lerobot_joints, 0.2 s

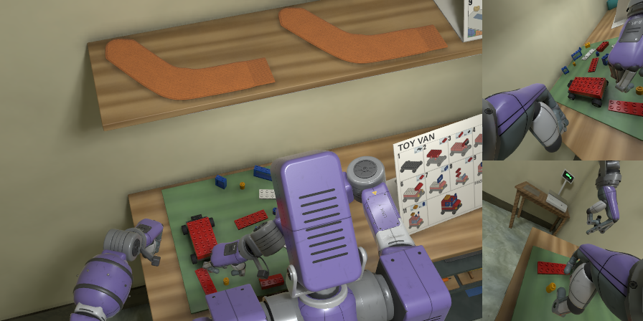R joints 117 13 -103 120 48 -55 54, 355 147 832, 1 2 -100, 39 92 2, 18, tips 17 24 106, 17 69 107, 6 43 74, -10 40 66. L joints 87 90 -59 121 92 -49 -6, 447 313 893, 0 0 -100, -82 57 0, 0, tips 21 -44 80, 17 -47 124, 6 -44 74, -10 -40 66. Torso joints 348. Base. Camera -371 313 2361, 57 -16 -81, -28 -96 0
{"right_j1.pos": 117.0, "right_j2.pos": 13.1, "right_j3.pos": -102.6, "right_j4.pos": 120.3, "right_j5.pos": 48.1, "right_j6.pos": -54.7, "right_j7.pos": 53.8, "right_grip.pos": 18, "right_thumb_x.pos": 16.5, "right_thumb_y.pos": 23.6, "right_thumb_z.pos": 105.7, "right_index_x.pos": 17.0, "right_index_y.pos": 69.5, "right_index_z.pos": 107.1, "right_middle_x.pos": 6.1, "right_middle_y.pos": 43.1, "right_middle_z.pos": 73.5, "right_ring_x.pos": -9.8, "right_ring_y.pos": 40.2, "right_ring_z.pos": 65.5, "left_j1.pos": 86.8, "left_j2.pos": 90.4, "left_j3.pos": -59.4, "left_j4.pos": 120.5, "left_j5.pos": 91.6, "left_j6.pos": -49.1, "left_j7.pos": -5.8, "left_grip.pos": 0, "left_thumb_x.pos": 21.2, "left_thumb_y.pos": -44.0, "left_thumb_z.pos": 80.2, "left_index_x.pos": 17.3, "left_index_y.pos": -46.9, "left_index_z.pos": 124.2, "left_middle_x.pos": 5.9, "left_middle_y.pos": -43.9, "left_middle_z.pos": 74.2, "left_ring_x.pos": -9.7, "left_ring_y.pos": -40.4, "left_ring_z.pos": 66.2, "t1.pos": 347.7, "forward.pos": 0.0, "left.pos": 0.0, "turn_left.pos": 0.0}

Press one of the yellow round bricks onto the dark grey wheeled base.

{"right_j1.pos": 115.5, "right_j2.pos": 12.9, "right_j3.pos": -103.2, "right_j4.pos": 120.6, "right_j5.pos": 45.9, "right_j6.pos": -55.4, "right_j7.pos": 55.2, "right_grip.pos": 15, "right_thumb_x.pos": 17.5, "right_thumb_y.pos": 26.5, "right_thumb_z.pos": 106.3, "right_index_x.pos": 17.5, "right_index_y.pos": 66.7, "right_index_z.pos": 107.0, "right_middle_x.pos": 5.7, "right_middle_y.pos": 43.2, "right_middle_z.pos": 74.2, "right_ring_x.pos": -9.8, "right_ring_y.pos": 40.3, "right_ring_z.pos": 66.6, "left_j1.pos": 86.8, "left_j2.pos": 90.3, "left_j3.pos": -59.5, "left_j4.pos": 120.5, "left_j5.pos": 91.5, "left_j6.pos": -49.2, "left_j7.pos": -5.8, "left_grip.pos": 0, "left_thumb_x.pos": 21.5, "left_thumb_y.pos": -44.7, "left_thumb_z.pos": 80.5, "left_index_x.pos": 17.4, "left_index_y.pos": -47.9, "left_index_z.pos": 125.0, "left_middle_x.pos": 5.9, "left_middle_y.pos": -43.9, "left_middle_z.pos": 74.1, "left_ring_x.pos": -9.6, "left_ring_y.pos": -40.3, "left_ring_z.pos": 66.6, "t1.pos": 347.7, "forward.pos": 0.0, "left.pos": 0.0, "turn_left.pos": 0.0}
